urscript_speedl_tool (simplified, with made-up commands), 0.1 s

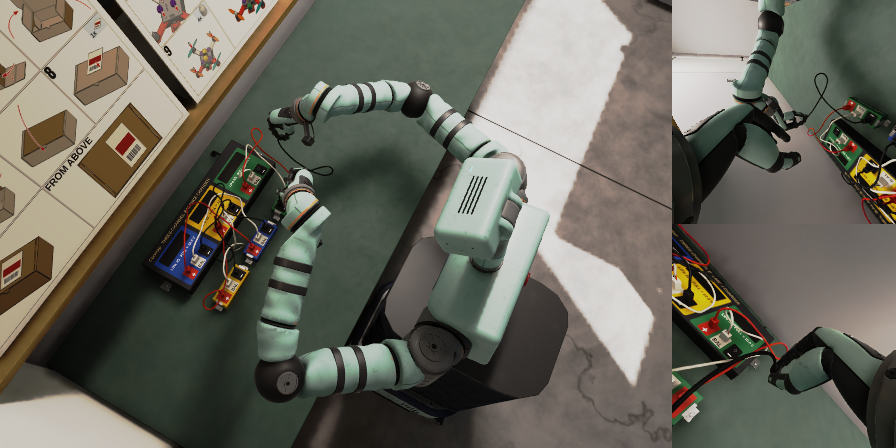R -49 1185 712, -2 100 -5, -93 0 37, 2, tips 13 28 104, 13 48 106, 6 38 53. L -30 1043 504, -57 77 30, -47 0 -88, 10, tips 12 -24 104, 12 -56 106, 6 -37 62. Base. Camera 1333, 7 93 37, 100 -8 0

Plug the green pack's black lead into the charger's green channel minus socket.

right: speedl(in_tool([0.062, 0.037, 0.012, -0.08, 0.60, 0.28]), a=5)
right: rq_move(255)
right: set_thumb([0.000, 0.000, 0.000])
right: set_index([0.000, 0.000, 0.000])
right: set_middle([0.000, 0.000, 0.000])
left: speedl(in_tool([0.000, 0.000, 0.000, 0.00, 0.00, 0.00]), a=5)
left: rq_move(224)
left: set_thumb([0.000, 0.000, 0.000])
left: set_index([0.000, 0.000, 0.000])
left: set_middle([0.000, 0.000, 0.000])
set_base([0.000, 0.000, 0.00])
